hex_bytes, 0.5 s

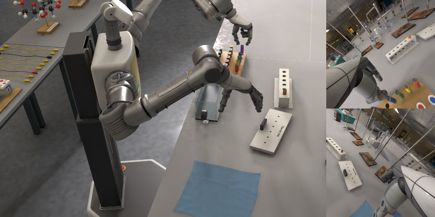R 176 880 1115, 0 100 0, 100 0 1, 104, tips 9 -10 133, 25 112 135, 7 113 135, -11 113 131. L 297 1030 1810, 1 100 0, -96 1 29, 15, tips 15 -28 135, 16 -73 135, 7 -47 80, -10 -43 71. Base. Camera 1184, -6 61 79, 100 9 0

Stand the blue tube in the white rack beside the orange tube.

8058017FF80080080000080080080080080080080080080080080080073B89FB3B800800800D95800800800800800800800800800800800800800800800
